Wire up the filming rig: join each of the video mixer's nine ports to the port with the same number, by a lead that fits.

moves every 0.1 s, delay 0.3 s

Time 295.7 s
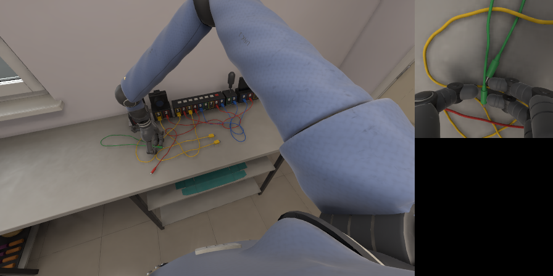C549 R430676386509600499512500599013t500479657i515515660m485514660e506518380 E481549

Ri500495500m500495500
Ri500495500m500495500
Ri500495500m500501500
Rt500502501i500499500m500499500
Rt500505500i500498499m500497499
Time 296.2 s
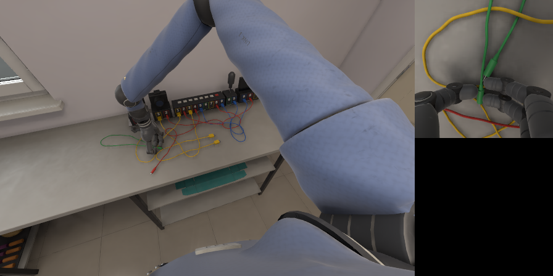C549 R430676386509600499512500599007t500479657i515508660m485508660e506518380 E481549

hold
R500499499m500496498
R500497499t500504499i500497498
R500494499m500496498
R499491499t500504499
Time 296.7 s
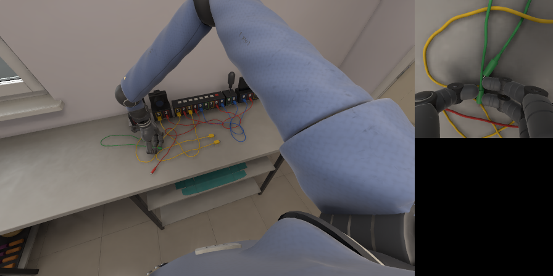C549 R430676386509600499512500599004t500480658i515506661m485507661e506518380 E481549

R499490499t500505499i500496498
R500493499m500495498
R500497499t500506498i500495497
Rm500494497
hold
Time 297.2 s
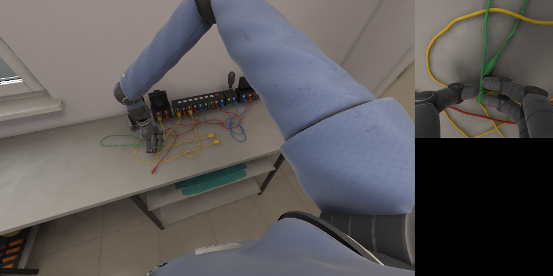C549 R430673386509600499512500599003t500481658i515506661m485507661e506515380 E481549

hold
R500496499
R500491499500501500500
R503482501501506500500
R506475503501513500500
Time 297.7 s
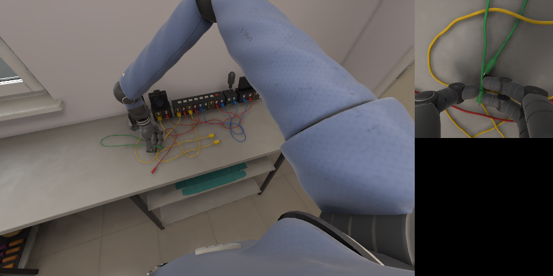C549 R431673386509600499512500599003t500482659i515506661m485507661e507515380 E481549

R511470506501526499500
R515471508501538499500
R522478512501543499500t500507497i500494497m500493496e533502510
R527487516501543498500i500493497m500492496
R529493517501543497500t500508496i500493496
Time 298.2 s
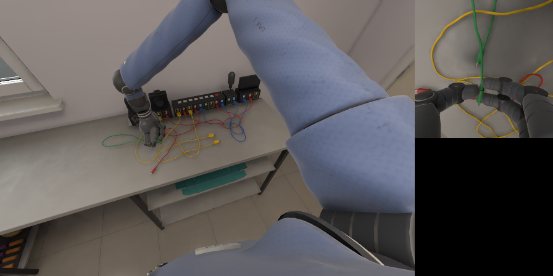C549 R435660389508600497547499588003t500482659i515506661m485507661e517510382 E481549

R530498517501543497500t500509496i500492496
R530499518501543498500m500491495
R530500518500543498500
R531500517500543498500
R531500517500544498500e539518506
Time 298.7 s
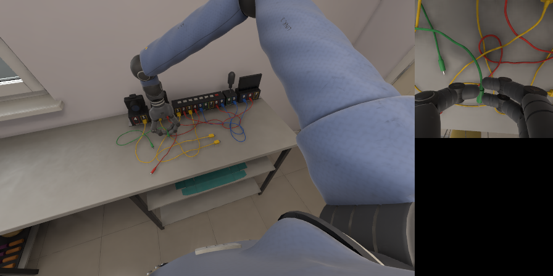C549 R451657399507599492596495527002t500482659i515506661m485507662e538516387 E481549

R530500517499543498500e538517504
R531499518499544498500
R531499518499544498500
R532500518499543498500
R531500518499543499500
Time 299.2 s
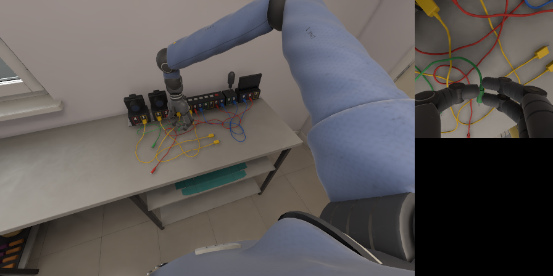C549 R467657409501599486585492449002t500482659i515505661m485507662e560525390 E481549

R531500517499543499500e543518496
R531499517498544499500e543517494
R531499517498544500500e543517492
R532500516499544500500e544518490
R531499517499543501500e544516488
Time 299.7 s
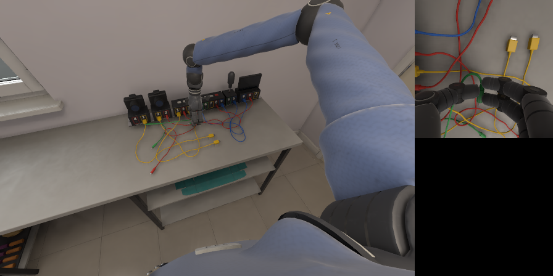C549 R484658419491599485522488403002t500482659i515505661m485507662e584534388 E481549

R531499517499544501500
R529500518499544501500
R521502522500543501500
R513504528500542501500e514515495
R501505531500536502500e501512500
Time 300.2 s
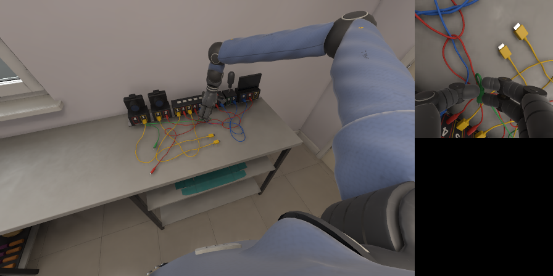C549 R500658429481598494444484418002t500482659i515505661m485507662e607542382 E481549

R493507532500528501500
R489508530501516500500
R489507528501506500500
R492507519
R495505510t500508496i500493496m500492496
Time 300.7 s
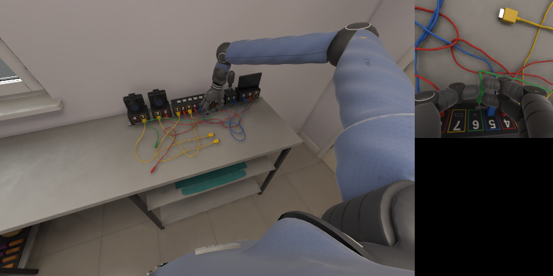C549 R501661447478598505409482462002t500482659i515505661m485507662e606547382 E481549

R497502503i500494496
Rt500507497
hold
hold
hold
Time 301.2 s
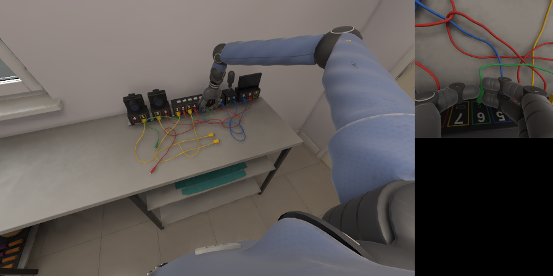C549 R499664452478597506409482463002t500482659i515505661m485507662e601549384 E481549

hold
hold
R500497499
hold
hold
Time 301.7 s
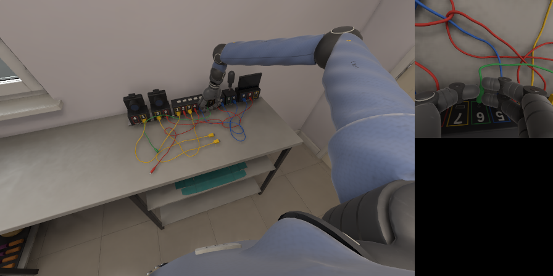C549 R499664452478597506409482463002t500482659i515505661m485507662e601549384 E481549

hold
hold
R498500498504500499500
R497502498507501498500
R496503500
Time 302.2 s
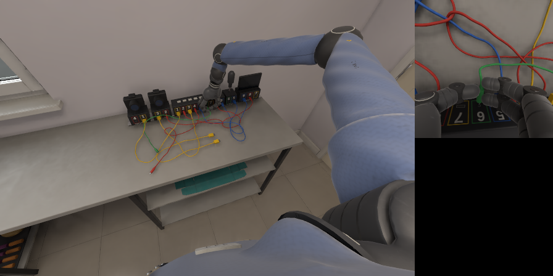C549 R499664453478597506409482463002t500482659i515505661m485507662e601549384 E481549

R497502502502500499500
R498501502
R499500501
R499499500
R498498501
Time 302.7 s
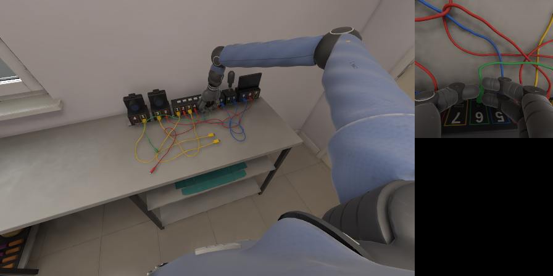C549 R498665454480597512408486463002t500482659i515505661m485507662e601550384 E481549

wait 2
Rt500508496
hold
Rt500511494i500492495m500491494
R499497499t500517490i500487492m500485491
Rt500523485i500482488m500480487
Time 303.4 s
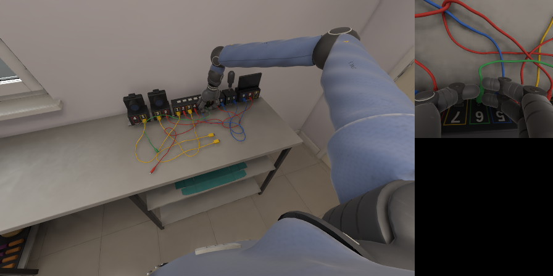C549 R498666454480597512408486463002t500481659i515505661m485507662e600550385 E481549

R499497500i500481487m500480486
R499497500t500524484m500479486
Ri500482488
R499497500
R498497504
R496498507
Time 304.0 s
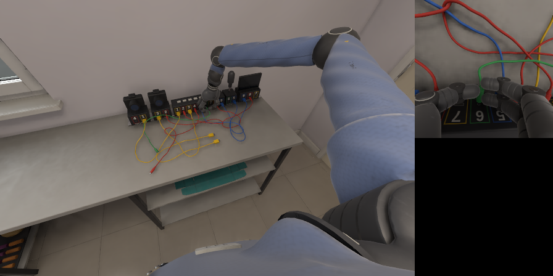C549 R498665455480597512408486463001t500482660i515504660m485507662e600550385 E481549

R495498509
R495497509
R496496508
hold
R498496503
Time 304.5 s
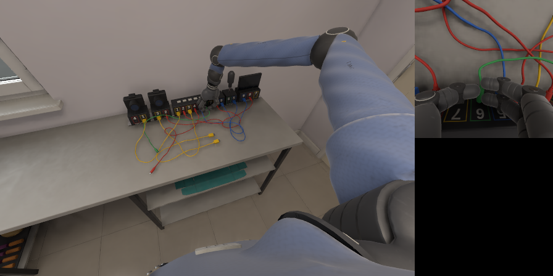C549 R497665457481597512408486463000t500482660i515504660m485506663e598550386 E481549

R499496501
R499497500
R499497499
R499497499
hold
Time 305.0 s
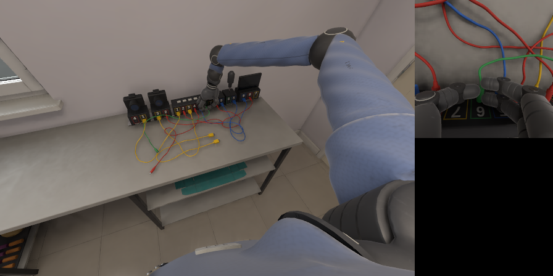C549 R497665457480597512408486463000t500482660i515504660m485506663e598550386 E481549

hold
R499497499t500522486i500485490m500482487
Rt500511493i500498495m500495493
Rt500498499i500513499m500511498
Rt500494499i500515499m500515498
Rt500492499i500518500m500517498
Ri500511501m500510500
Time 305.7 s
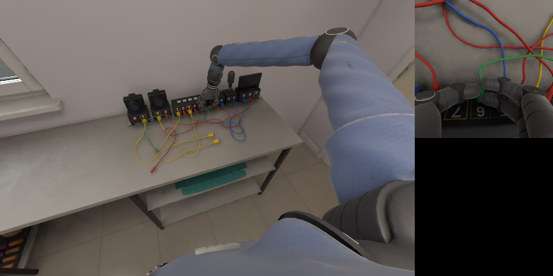C549 R497665457480597512408486463003t500483659i515507660m485509661e598550385 E481549

Rt500498500i500505501m500504500
hold
Rm500499500
hold
hold
hold
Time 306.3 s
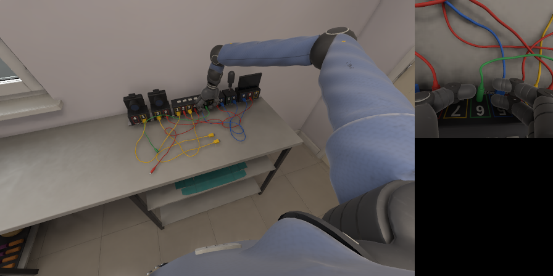C549 R497665457480597512408486463025t500476659i515523660m485523660e598550385 E481549

R500495498
R500490496
R502484490
R505479481e513491495
R508478472500507500500e520490492
R508482464500519499500e517495493
R505488461500529497500e508506497
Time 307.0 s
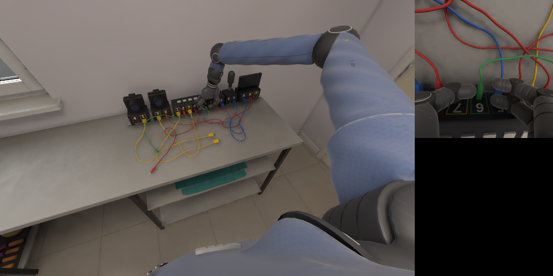C549 R498661454480597512408486463025t500476659i515523660m485522660e602547384 E481549

R501493463499534497500e498506501
R499499465498536496500e488505505
R498499466498537496500
R497498466498537497500
R499500465498537497500e478499508
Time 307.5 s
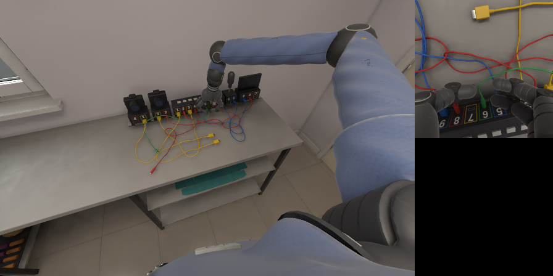C549 R501654437490598519401489505025t500476659i515523660m485522660e606547382 E481549

R498503466497537497500e475483508
R498507467497537498500e468469508
R499513468496539498500e465464507
R499515471496536499500e469469505
R500515476497531499500e482488503
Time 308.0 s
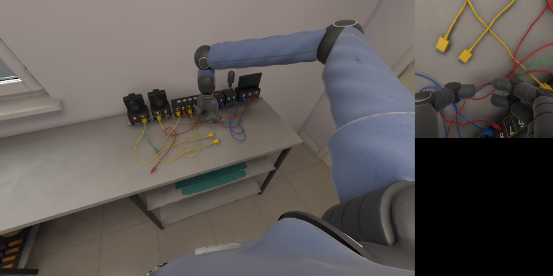C549 R501655419506599515427494568025t500476659i515523660m485522660e594539386 E481549

R501509485498521500500e493503502
R501503494499509500500
R500499498499502500500
hold
hold
